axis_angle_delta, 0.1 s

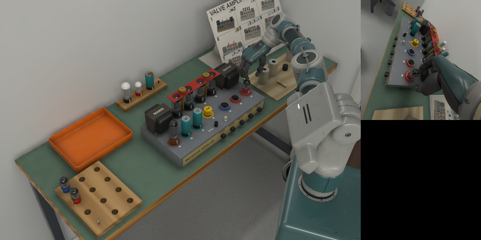R 305 -715 138, 3 2 -100, 77 64 4, 34, tips 15 21 125, 23 69 125, 6 72 125, -10 40 66, -22 40 59. Base. Camera 150 604 1175, 23 -67 -70, -95 -32 0

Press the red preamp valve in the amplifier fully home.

position: -0.3 -0.3 -0.3; rotation: -0.61 0.78 0.18 2.1; gripper: 4.1; thumb: 0.0 0.0 0.0; index: 0.4 1.4 0.3; middle: 0.0 0.0 0.0; ring: 0.0 0.0 -0.1; little: 0.0 0.0 0.0
base: 0.0 0.0 -0.1
